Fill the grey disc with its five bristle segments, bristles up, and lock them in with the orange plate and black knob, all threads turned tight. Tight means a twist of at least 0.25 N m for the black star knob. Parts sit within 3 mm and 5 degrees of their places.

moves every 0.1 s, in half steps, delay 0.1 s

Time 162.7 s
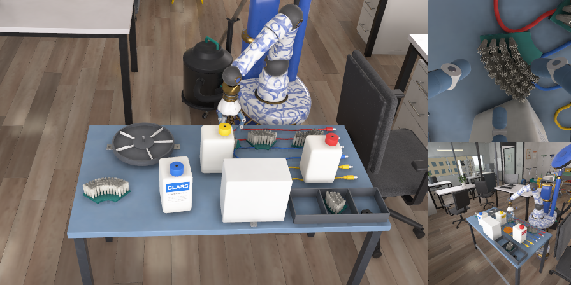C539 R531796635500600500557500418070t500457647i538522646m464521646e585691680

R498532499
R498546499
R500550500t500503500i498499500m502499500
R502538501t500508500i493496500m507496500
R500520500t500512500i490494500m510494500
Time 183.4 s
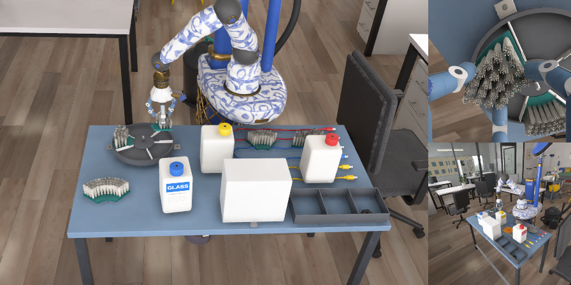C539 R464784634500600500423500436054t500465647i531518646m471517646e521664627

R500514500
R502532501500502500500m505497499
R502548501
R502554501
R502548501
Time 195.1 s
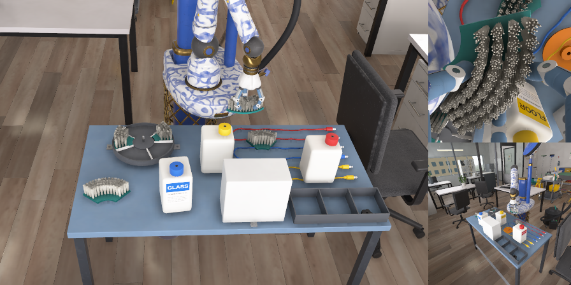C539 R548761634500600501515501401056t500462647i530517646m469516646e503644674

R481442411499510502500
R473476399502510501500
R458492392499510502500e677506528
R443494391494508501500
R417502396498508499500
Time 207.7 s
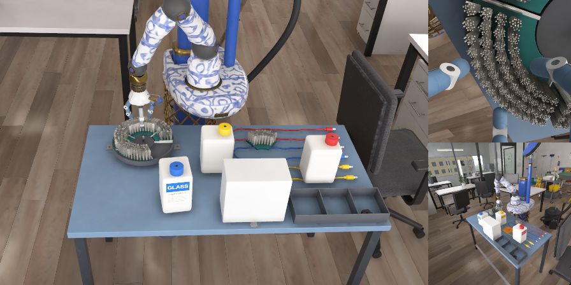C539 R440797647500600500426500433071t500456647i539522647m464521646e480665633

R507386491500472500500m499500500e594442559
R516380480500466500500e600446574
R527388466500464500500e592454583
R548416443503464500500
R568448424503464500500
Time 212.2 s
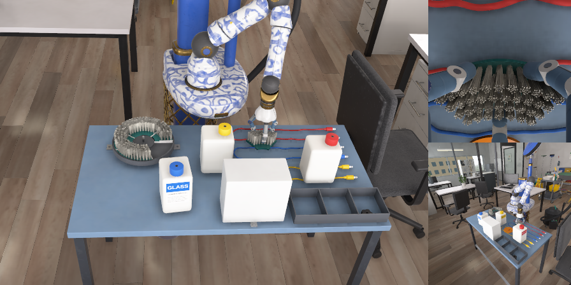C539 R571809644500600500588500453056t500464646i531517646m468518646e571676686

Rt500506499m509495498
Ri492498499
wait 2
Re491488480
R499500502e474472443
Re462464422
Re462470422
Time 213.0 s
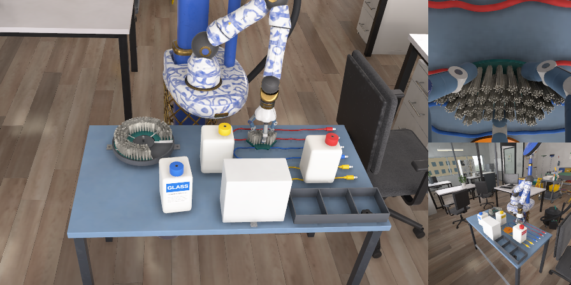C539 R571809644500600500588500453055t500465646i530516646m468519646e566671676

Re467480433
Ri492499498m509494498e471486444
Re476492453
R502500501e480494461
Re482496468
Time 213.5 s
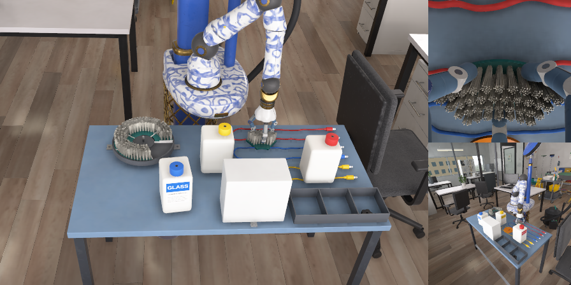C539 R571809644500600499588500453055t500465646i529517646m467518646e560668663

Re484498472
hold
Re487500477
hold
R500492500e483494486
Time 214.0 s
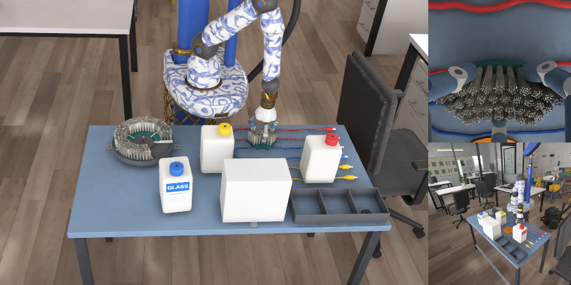C539 R571809644500600499588500453055t500465646i529517646m467518646e556667657

R500478500e477484497
R498446499500510500500e460460522
R498414499500526500500i494499499e437440547
R497390500500536500500e418432565
R497376498500540500500
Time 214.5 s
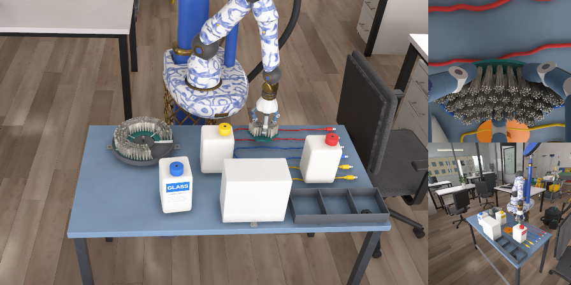C539 R571794644500600499582499442055t500465646i529517646m467518646e546659660

R495372496500544500500
R491372495502544501500
R477378487502544501500
R459390478502544501500
R429428464499544502500
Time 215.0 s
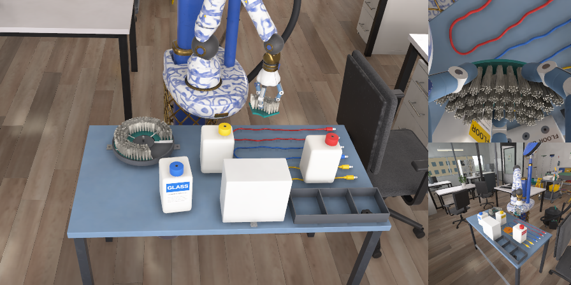C539 R567761642501600500553499415055t500466646i529517646m467519646e518645676

R403472451499544502500
R388494445502544501500
R385500442502544501500
R382500442500544503500
R382502442500542503500
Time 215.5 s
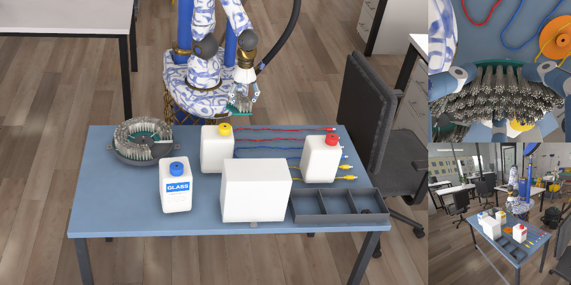C539 R540755628501600500515500401055t500466646i529517646m467519647e501644681

R383500445499542502500
R381500447498544503500
R379500453499544504500
R377500459500544503500
R374500466499544502500
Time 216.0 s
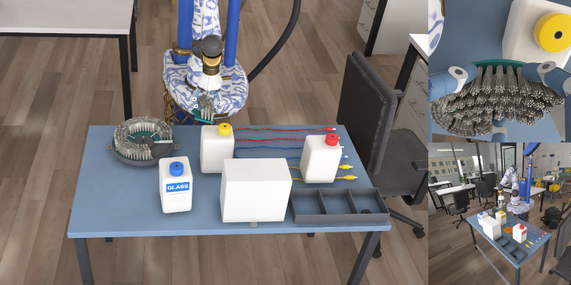C539 R508755614501600500475501403055t500466646i529517646m467519647e500644680

R371500477498544503500
R372504488499544504500
R373510499500542503500
R401546503500542503500e531516415
R436590503500544503500e539530380
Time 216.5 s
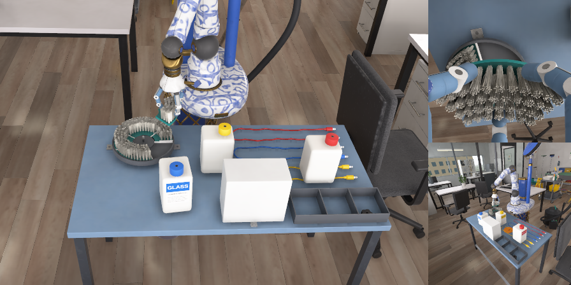C539 R474757610501600500439501421055t500466646i529517646m467519646e503645670

R463616501499544504500e526544370
R479620501499542504500
R489598504500534503500
R496568505499522502500
R498536503499512502500
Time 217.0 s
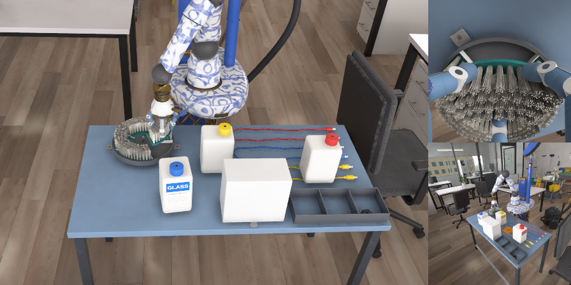C539 R467784610500600501415501447055t500466646i529517646m467519647e508656640

R499512502
hold
hold
R501514498498498499500
R504530498
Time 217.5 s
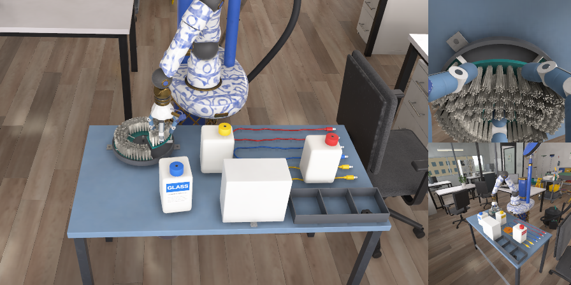C539 R467788611500600500414500449055t500466646i529517646m467519647e506658636

R503546500500498500500
R503554500
R502548501
R500534500
R500520500
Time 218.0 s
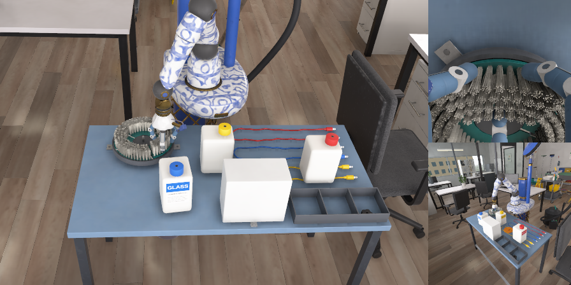C539 R468800610500600500414500449055t500466646i529517646m467519647e501664628

R500512500
hold
hold
hold
R500500500500498500500t500503499i495500499m508495498
Rt500501500i498500500m503498500
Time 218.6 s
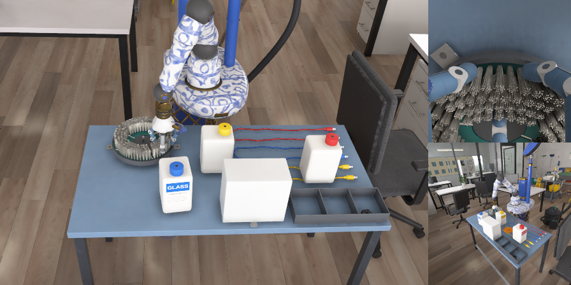C539 R468802610500600500414500449055t500466646i529517646m467519646e498666626

Rt500499500i501500500m499500500
Rt500499500i501501500m499501500
Rt500498500i502501500m499501500
Rt500497500i502502500m498501500
R500492500t500494500i506504500m495503500
R500480500t500493500i506504500
R500456500m497502500
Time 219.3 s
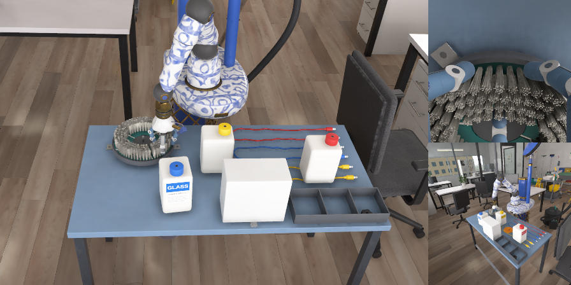C539 R468801610500600500415500448065t500460646i534520647m463521647e499665628

R500432500m500501500
R502406497i502501500m501500500
R505388494
R511380486i501500500
R519380476t500502500i498498500m502498500
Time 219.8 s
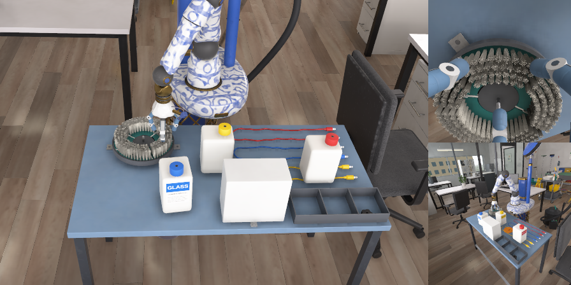C539 R469781610500600499415500448072t500456646i538522646m462522647e508655642

R535388459t500508500i493495500m507496500
R550406443502498501500t500501500i498499500m502499500e520486546
R570440425t500505500i494497499m507496499e533502503
R587472416i497499500m503498500e544516474
R604492427t500505500i496498500m504497500e548518474
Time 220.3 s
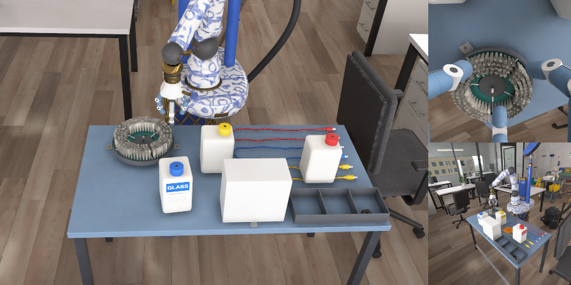C539 R480755598499600500415499447063t500460646i534519646m466520647e514649657

R616498447t500505500i497498500m503498500e547514489
R625498471498498499500t500502500m503498500e542506505
R629500485t500505499i493496498m508496498
R628500499t500501500i499500500m501500500
R629502508t500504499i496497499m505498499
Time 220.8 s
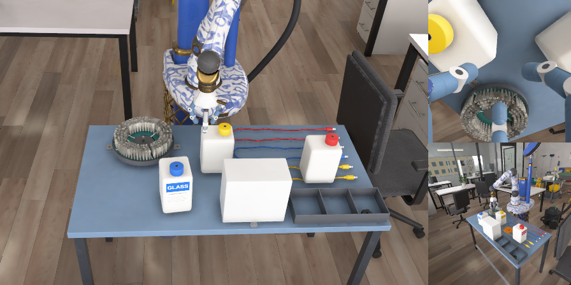C539 R511754586499600500416499446050t500466646i529517646m472516646e526652655

R627504517498498499500t500499501i502501501m497502501
R625510520
R619526520
R615546519
R602570517501498498500e567538492
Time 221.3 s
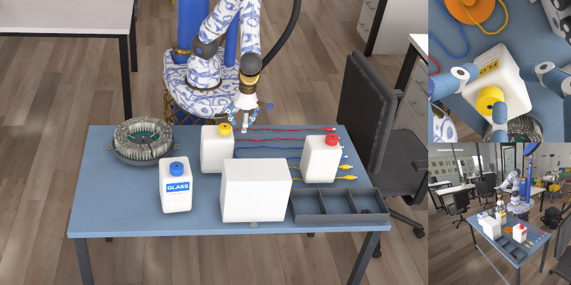C539 R545757590499600499416499446049t500467647i528516646m472517647e537654660

R583590515
R561608510
R542616508498498499500
R526618506
R513612503
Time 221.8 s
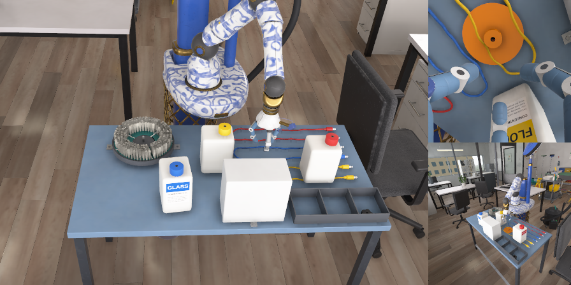C539 R566782594499600500417499445050t500467647i528516646m471517647e554667655

R504584498
R500552500
R497524500
hold
hold
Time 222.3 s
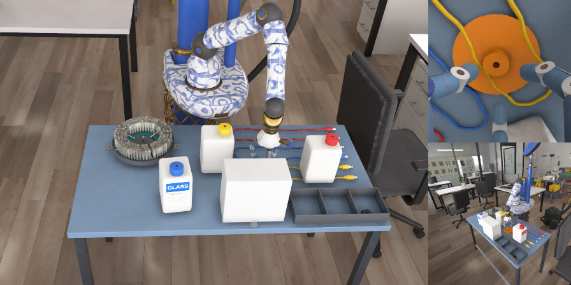C539 R569801595499600500417499444050t500467647i528516646m471517647e560677647

R500500500
R500502500
R503514502
R508530503
R508544503
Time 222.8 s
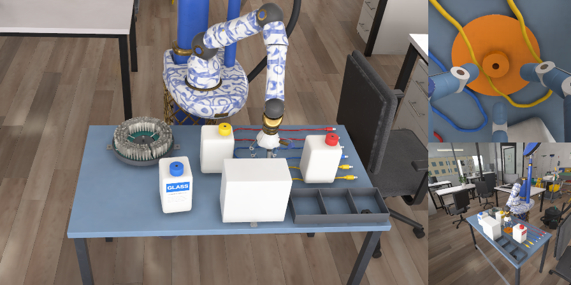C539 R569803595500600500417500444050t500467647i528516646m471517647e561678646

R503548502t500503500i498499500m502498500
R500536500t500509500i493496500m507496500
R500520500t500513500i490494500m510494500
Rt500511500i490494500m510494500
Rt500506500i496498500m505497500
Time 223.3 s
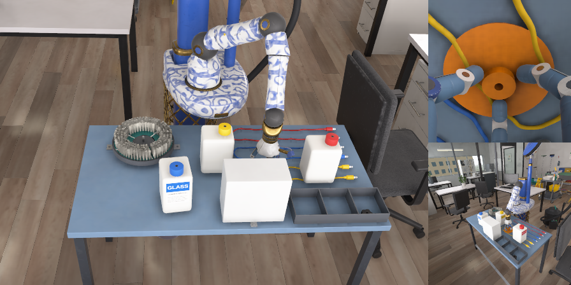C539 R570813596500600500417500444034t500476647i522512646m478513647e563684642

Rt500502499m502499499
Rt500505497i494497497m506496497
Rt500509496i490494495m510494495
Rt500510496i489494495m512493495
hold
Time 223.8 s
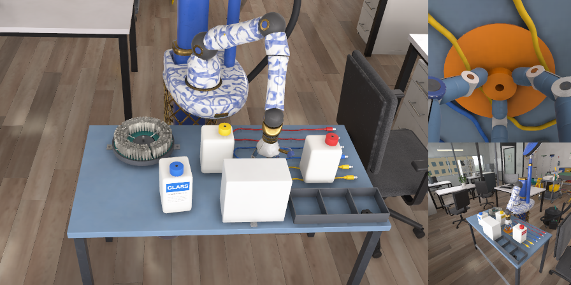C539 R570813595500600500417500444030t500478646i520512646m480512647e563684642

Rm511493495
Ri490493495
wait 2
R500494500
R500482500
R500456500
R500428500
R498400499e481444549
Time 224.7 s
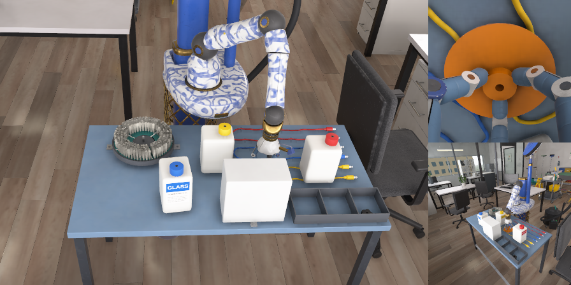C539 R570808595500600500417500444030t500478646i520511646m480512647e562681644

R497380498e474438556
R494372498
R491372495
R484372488
R472382480
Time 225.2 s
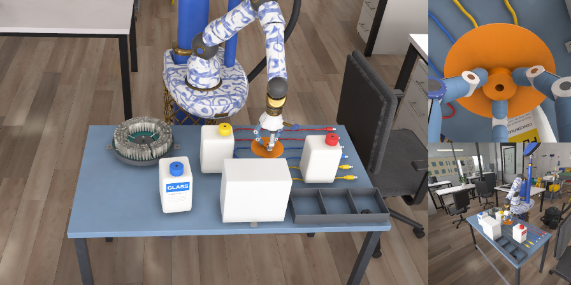C539 R568774595500600499417500444030t500478646i520511646m480512647e550662659

R440422463502498501500
R407464447
R388490445
R379498453e470500461
R376498466500500500500e469498465
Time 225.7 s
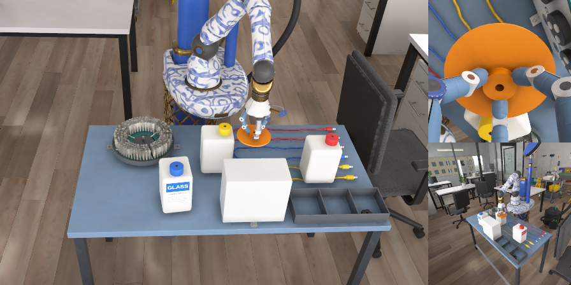C539 R550760584500600500417500444029t500478646i520511646m480512647e542658655

R376498476e462496470
R370500487e457494474
R371500495e457494476
R374498505e456494481
R374498515e454494487
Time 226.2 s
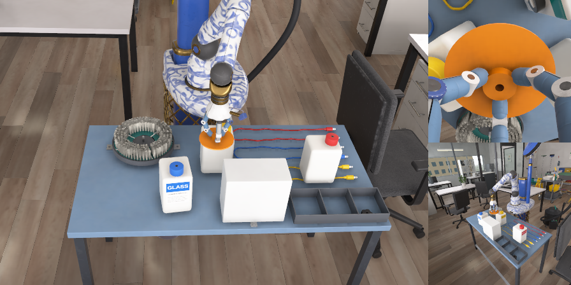C539 R516760578500600500417500444029t500478646i520511646m480512647e531657647

R375500529e453492491
R379498540500500500500
R383498551i491493496m510492495
R387500559
R393500568
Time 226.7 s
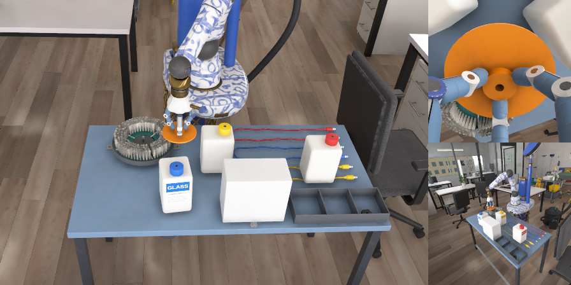C539 R482760586501600499417500443029t500478646i520511646m480512646e518654645

R398498577
R408498588
R417502595
R431514596502498501500
R447536593
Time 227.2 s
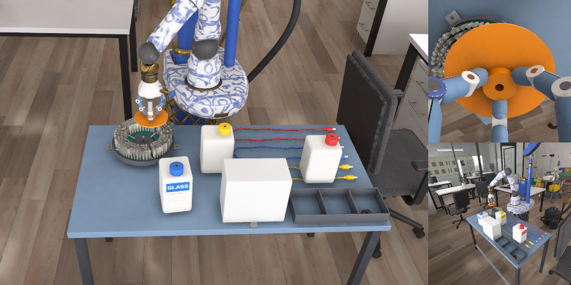C539 R453760610500600499418500443030t500478647i520511646m480512646e503650652

R466574565
R483606535e466538424
R492614514e459548416
R497600508e454546433
R501572506e461534456
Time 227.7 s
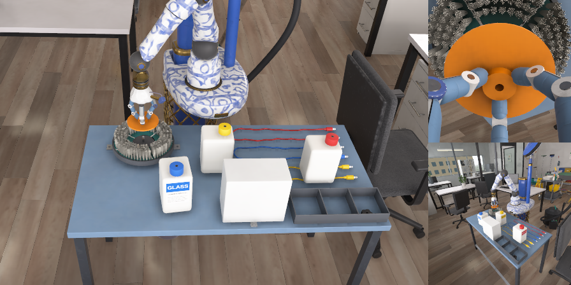C539 R446781622500600500418500443030t500478647i520511646m480511646e495656640

R502544501e475522477
R501520498
R501504498
hold
hold
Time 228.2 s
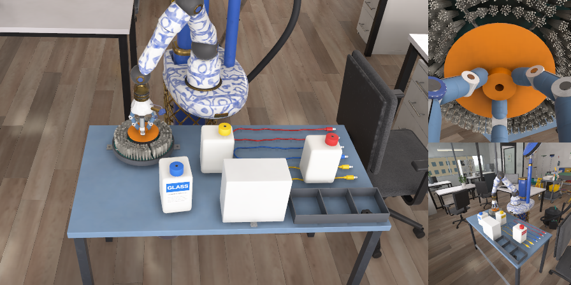C539 R446792623500600500418500443030t500478647i520511646m480511646e489662634

R500510500
R499522502
R499526502
R500524500
R500516500
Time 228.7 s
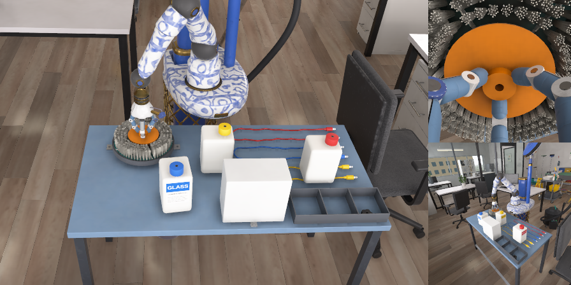C539 R446797623500600500418500443030t500478647i520511646m480511646e487664632

R500510500
hold
hold
hold
R500506500
R500516500
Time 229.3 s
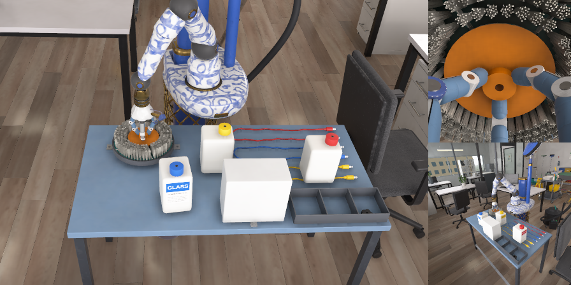C539 R446799623500600500418500443030t500478647i520511646m480511646e485665631

R500522500
R502522501
R502516501
R500510500t500507498i493494497m507494497
Rt500502499i498498499m503498499
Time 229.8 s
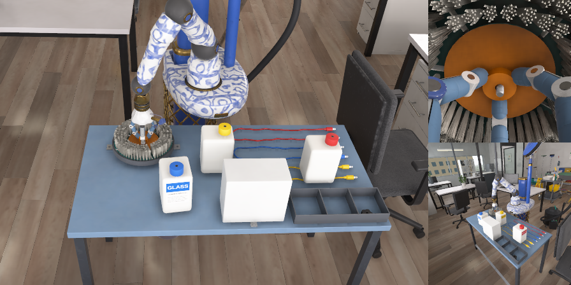C539 R446804623499600500418500443030t500478647i520511646m480512646e481668629

R500502500t500499500i501500500m499500500
Ri501501500m499501500
R502498501t500498500i502501500m498501500
R502492501t500498500i502501500m498501500
R500482500t500494500i505503500m495503500
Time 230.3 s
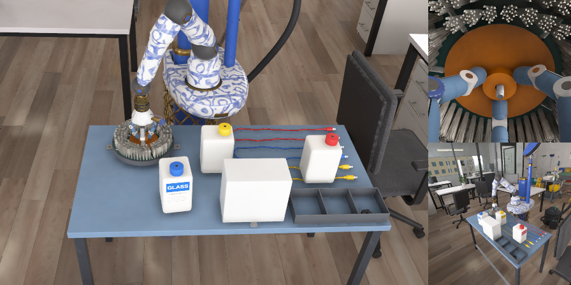C539 R446804623500600500418500443034t500475647i522512646m477513647e480668629

R500460500t500492500i507504500m494504500
R501438498i505503500m495503500
R501414498i503502500
R501394496
R506382489501502498500
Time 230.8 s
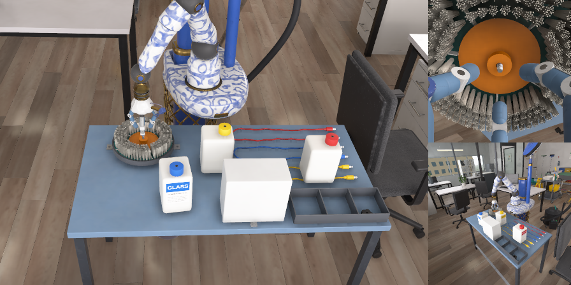C539 R446788623500600499418499443049t500467647i528516647m472516647e489661635

R514378483
R524380470
R536392455500502500500t500504500i498499500m503498500e540468572
R556426432t500509500i493496500m508495500
R572458412502502501500t500513500i490494500m511494500
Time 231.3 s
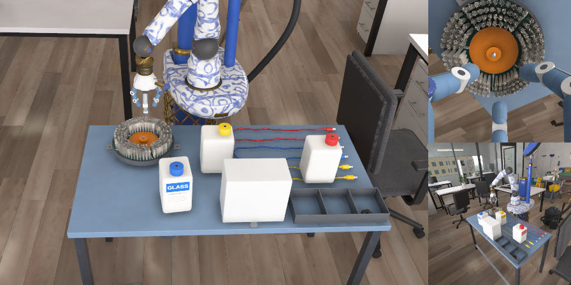C539 R453758615500600499417499444047t500469647i527516647m473516647e504648656

R583482405t500506500i492496500m507496500
R589496407t500505498i495497498m506497498
R596500415498502499500t500503500i498499500m502499500
R604500424t500502499m502499499
R611500435498502499500t500504499i495497499m505497498
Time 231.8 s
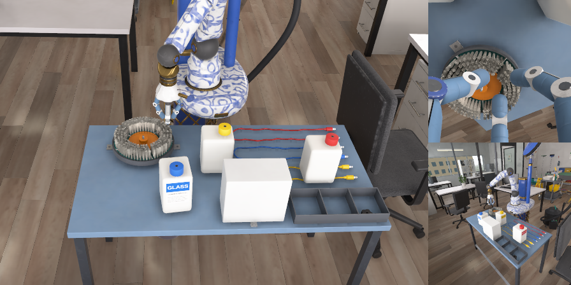C539 R477754591499600500416499445025t500480646i518511646m482510646e514651652

R618500441t500501500i499499500m501499500
R619502449t500501500i498499499m502499500e553518488
R620502455498502499500t500504499i495497498m505497498
R622500459t500501500i499500500m501500500
R621500463t500499501i501501501m498501501
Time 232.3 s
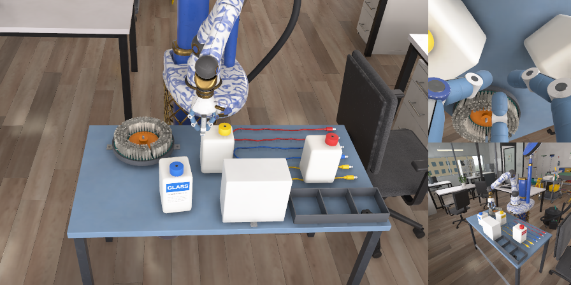C539 R509754577499600500415499447016t500484645i514508645m486508645e527655648

R624500466
R626500470500502500500t500498501i502501501
R626500473
R625500474498502499500
R625500474
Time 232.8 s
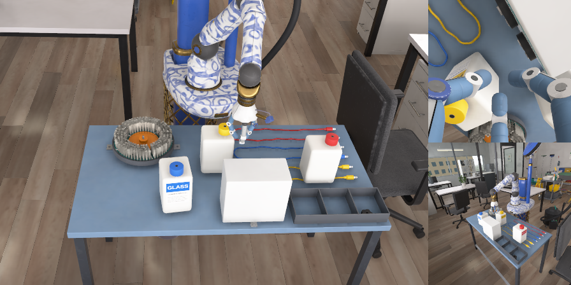C539 R544754570499600500415499448022t500481647i516510646m484509646e541662645

R625500474500502497500e551546484
R625500474e552554480
R625502474498502499500
R625512474
R617528475
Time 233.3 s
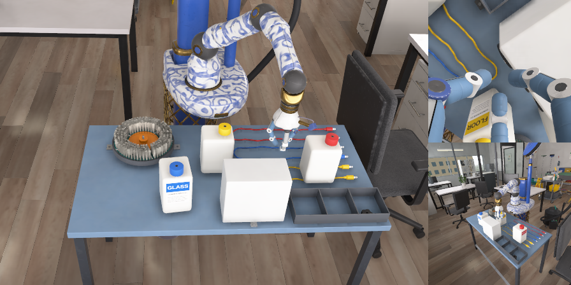C539 R578755563499600500414499449022t500481647i516510646m483509646e555676640

R593560479500502497500
R569594483
R543616488
R526624493498502499500
R512620494
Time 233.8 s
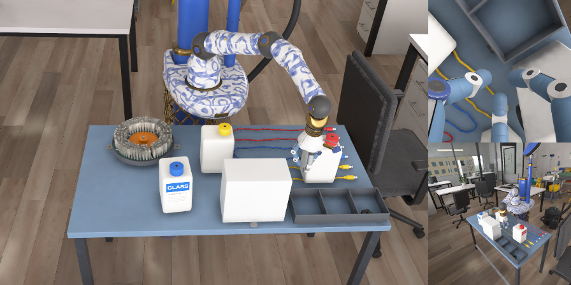C539 R599780560499600501413500451022t500481647i516510646m483509646e564701630

R504606495
R500578497
R498548499
R497522500
hold
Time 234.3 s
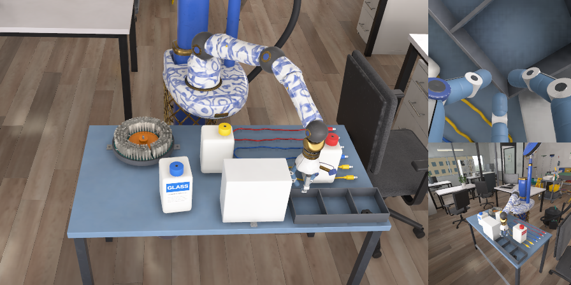C539 R600798559500600500413500451022t500481647i516510646m483509646e565710628

R500500500
hold
B500501500
B504506500
B510514500
B517525499
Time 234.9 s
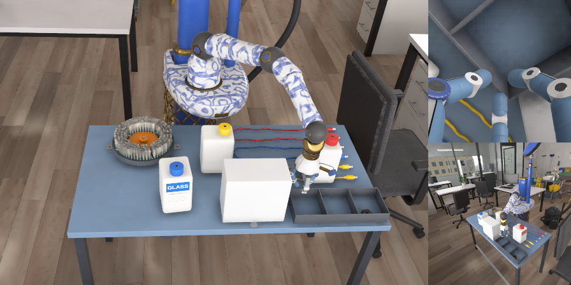C539 R602798559500600500413500451022t500481647i516510646m483509646e569710627

B523535499
B528543499
B532548500
B535552499
B536553499
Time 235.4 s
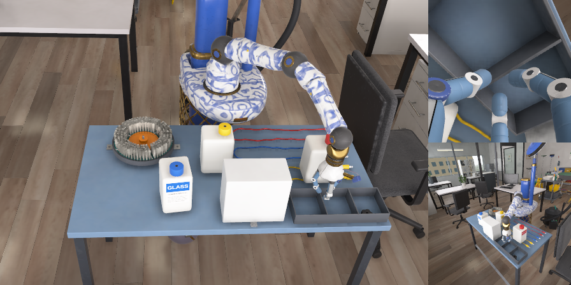C539 R623799551500600500413500451022t500481647i516510646m483509646e588710620

B535551499
B533549499
B529544499
B524536499
B518527500
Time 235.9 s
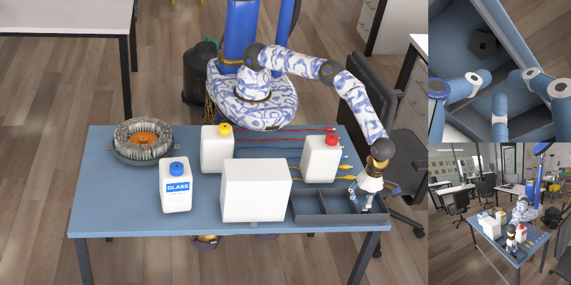C539 R656799540500600500413500451022t500481647i516510646m483509646e623710608

B512517500
B505508500
hold
hold
hold
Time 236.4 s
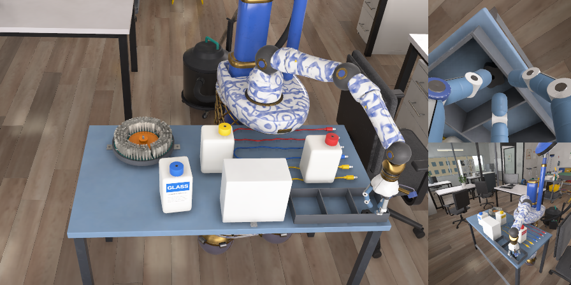C539 R662799537500600500413500451022t500481647i516510646m483509646e628710606

hold
R497498526500524500500
R493498551500546500500
R494498549500544500500
R495500532500530500500
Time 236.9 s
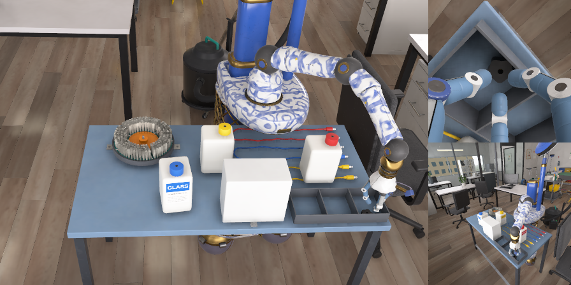C539 R662799542500600500406500467022t500481647i516510646m483509646e630705611

R497500513500514500500
R499498504
hold
hold
R500516500
